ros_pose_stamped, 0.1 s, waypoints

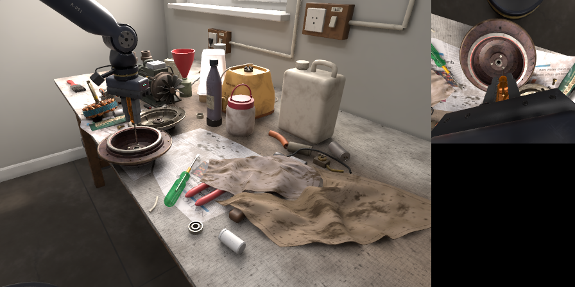R 583 47 124, 0 0 -100, -53 84 0, 19. Base. Camera 348 -702 461, 50 71 -49, 82 -58 0
pose: {position: {x: 0.5827, y: 0.0469, z: 0.1242}, orientation: {x: -0.278, y: 0.960, z: 0.002, w: 0.001}}
gripper: {position: 0.0191}
base: {forward: 0.0000, left: 0.0000, turn_left: 0.000}

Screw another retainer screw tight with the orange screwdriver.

pose: {position: {x: 0.5838, y: 0.0460, z: 0.1240}, orientation: {x: -0.692, y: 0.722, z: 0.001, w: 0.000}}
gripper: {position: 0.0001}
base: {forward: -0.0006, left: -0.0002, turn_left: 0.000}
